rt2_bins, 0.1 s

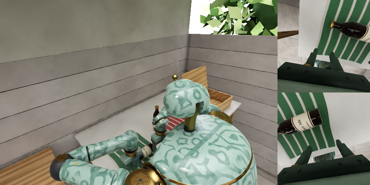R 321 -101 109, 1 -1 -100, -8 -100 1, 80. L 319 117 112, 0 0 -100, 2 -100 0, 40. Base. Camera -129 394 827, 71 -55 -44, -63 -77 -5

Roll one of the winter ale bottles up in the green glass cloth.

0 128 127 128 128 128 130 70 128 127 127 128 128 128 161 128 128 128
